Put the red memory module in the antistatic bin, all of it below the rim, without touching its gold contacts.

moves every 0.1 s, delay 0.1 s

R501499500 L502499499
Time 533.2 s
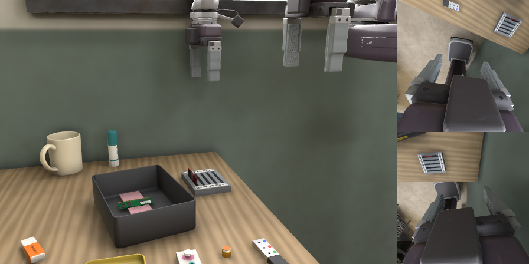C516 R501530484499600499458500591094e550422488 L548517409500600500458500591094e596409408

R501501500 L502502500
R502508499e500509500 L501508500e499510500
R502516499e500518500 L501516500e500518500
R502523499e499524500 L502523499e499523500
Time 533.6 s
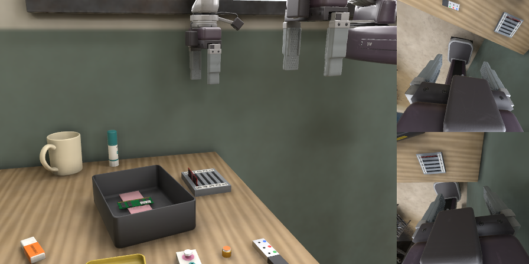C516 R501531484499600499458500591094e549423488 L548518409500600500458500591094e596410408

R501524500e498524500 L502525499e497523500
R501523500e498523500 L501524499e497523500
R501520500e499521500 L501520500e500521500
R502519499e500521500 L502519500e501521500
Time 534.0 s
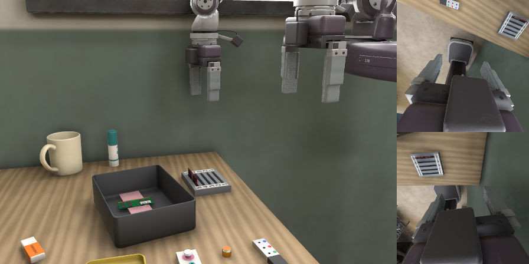C516 R501543484500600499458500591094e549433488 L548530409501600500458500591094e595420408

R502518499e501520500 L502518500e501521500
R501512500e503517500 L501513499e503518500
R501504500 L501505499
hold
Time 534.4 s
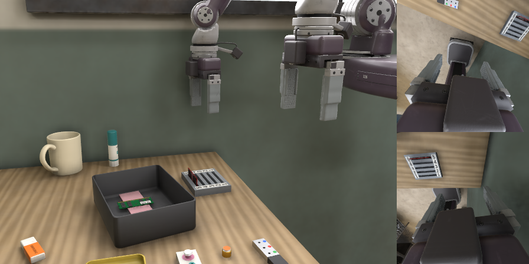C516 R501550484499600499458500591094e549441488 L548537409500600500458500591094e596428408

hold
hold
hold
R499503490
R497506479500501500500
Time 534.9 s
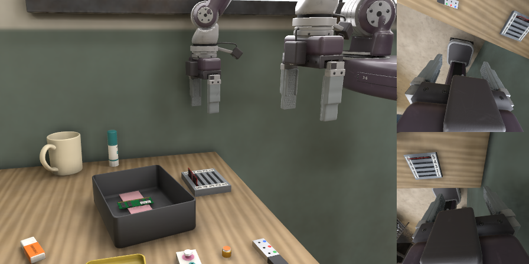C516 R501550484500600499458500591094e550442488 L548537409500600500458500591094e596429408

R494510466500503500500
R492514457500504501500
R491518453500505501500
R491520453500505500500
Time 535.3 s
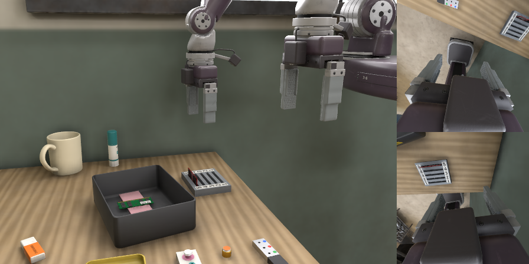C516 R499553473500600500460500592094e546447480 L548537409500600500458500591094e596429408

R492523455500504500500
R492525458500504501500
R494524467
R496520476
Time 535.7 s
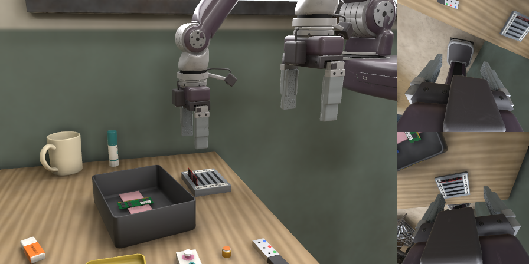C516 R495564452500600501468499595094e542458469 L548537409500600500458500591094e596429408

R498512486
R500506494
R501502498
hold
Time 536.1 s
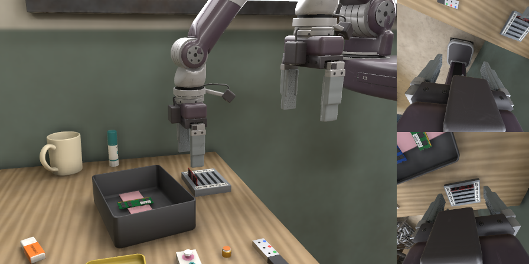C516 R494570445500600500468499595094e540465464 L548537409500600500458500591094e596429408

hold
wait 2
R502498500
hold
hold
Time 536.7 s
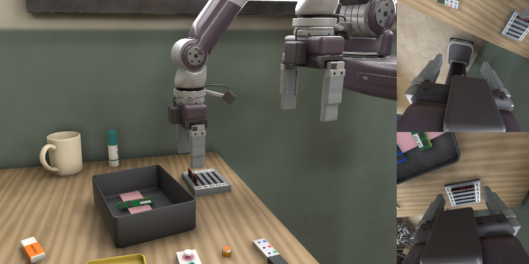C516 R494571445499600500468500595094e540465464 L548537409500600500458500591094e596429408

hold
R500508498500501500490
R498517497500501499487
R499522498
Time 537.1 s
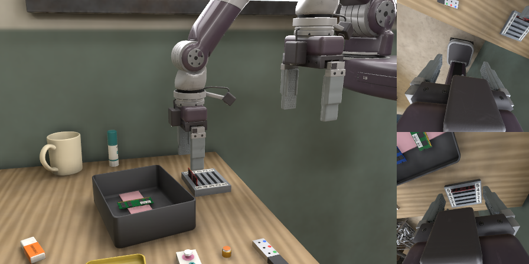C516 R494573444500600500469500595081e540466464 L548537409500600500458500591094e596429408

R500521500
R501514500
R501507500
hold
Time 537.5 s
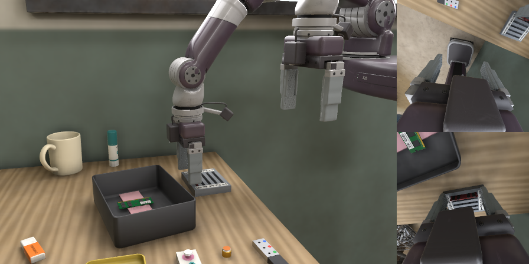C516 R493581444501600500469500595081e538473463 L548537409500600500458500591094e596429408

R502500500
hold
R501499500500500500486
R501499500
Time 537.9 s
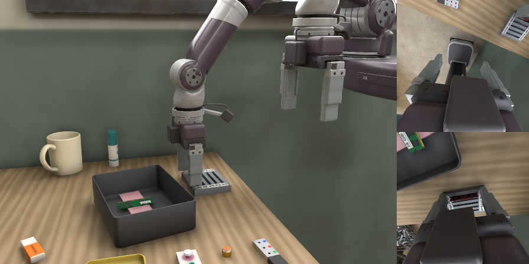C516 R493581444500600500469500595081e538474463 L548537409500600500458500591094e596429408

hold
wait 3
R501492500
R501484499
R499474497499499502500
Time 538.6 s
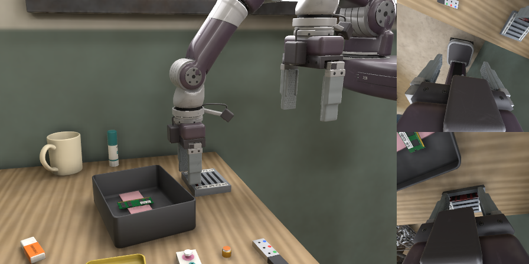C516 R493580444501600500469500595069e538473463 L548537409500600500458500591094e596429408

R495467494498498505500
R486465485497497508500
R478469475496496510500
R471478467495495512500
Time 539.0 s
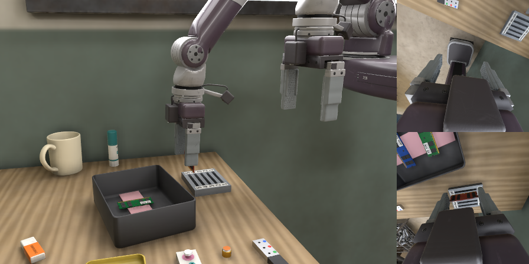C516 R490568441494600497466501594069e541464463 L548537409500600500458500591094e596429408

R467488462495494513500
R467495462495494513500
R468498463495495513500
R475500471496497510500
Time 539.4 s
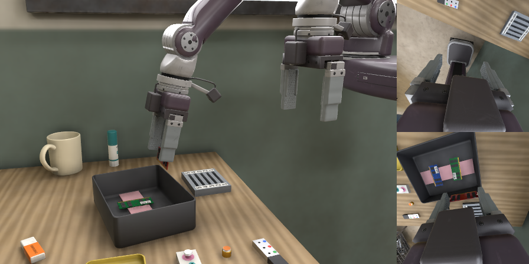C516 R479562427479597490460501592069e541467458 L548537409500600500458500591094e596429408

R482501479497498506500
R490500487
R495500493499499502500
hold
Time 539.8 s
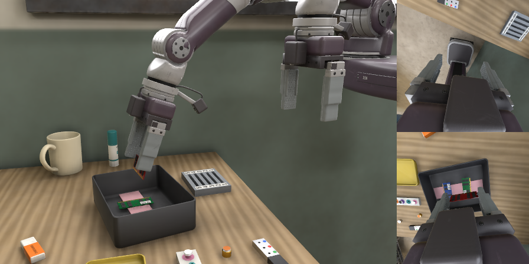C516 R469562416469594484456500590069e540475455 L548537409500600500458500591094e596429408

hold
hold
hold
R494502497498500504496
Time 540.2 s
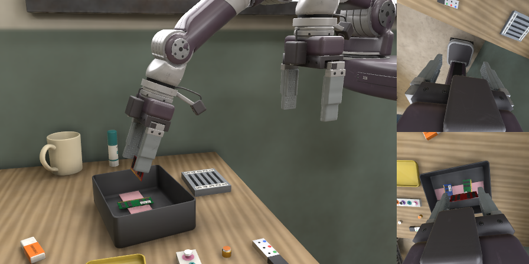C516 R468562415468593484455500589069e540475454 L548537409500600500458500591094e596429408

R487506494496500508509
R484510492494500512500
R484512492493501515500
R486513493492501517500
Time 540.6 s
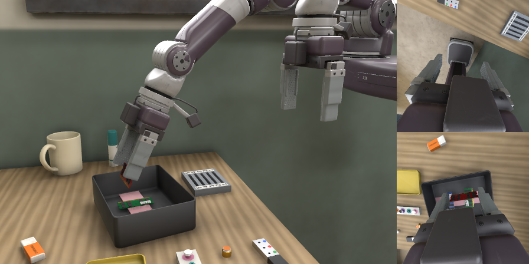C516 R462566412457588478455500589069e539479454 L548537409500600500458500591094e596429408

R488514493492500517500
R490517493492499516500
R492520494493499513500
R495520496496500508500
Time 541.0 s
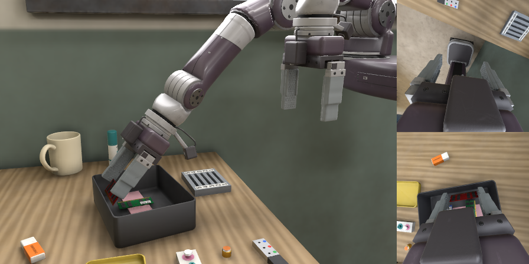C516 R457573409439573470456500590069e541489455 L548537409500600500458500591094e596429408

R498519498
R500515500
R502511501
R502507500
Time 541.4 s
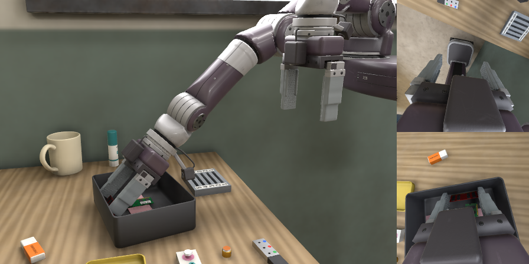C516 R455580409435569468456500590069e544503457 L548537409500600500458500591094e596429408

R502506500
hold
hold
hold
